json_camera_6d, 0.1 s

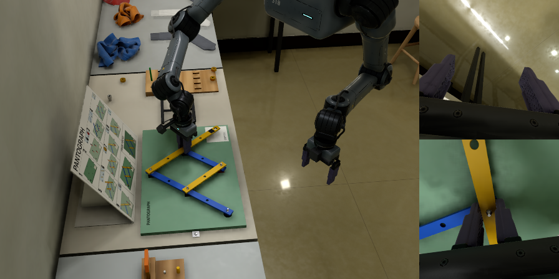R -93 29 1708, 1 74 68, -69 -49 54, 21. L 354 103 1504, 0 74 67, 65 51 -56, 94. Base. Camera 1220, 0 -74 -67
{"right": {"position": [-0.093, 0.029, 1.708], "rotation": [-0.723, 0.470, -0.507, -0.691, -0.485, 0.536], "gripper": 0.021}, "left": {"position": [0.354, 0.103, 1.504], "rotation": [0.759, -0.442, 0.479, 0.652, 0.509, -0.562], "gripper": 0.094}, "base": [0.000, 0.000, 0.000]}

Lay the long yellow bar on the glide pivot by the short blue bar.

{"right": {"position": [-0.093, 0.031, 1.710], "rotation": [-0.722, 0.470, -0.508, -0.692, -0.484, 0.536], "gripper": 0.000}, "left": {"position": [0.354, 0.103, 1.504], "rotation": [0.759, -0.442, 0.479, 0.652, 0.509, -0.562], "gripper": 0.094}, "base": [0.000, 0.000, 0.000]}
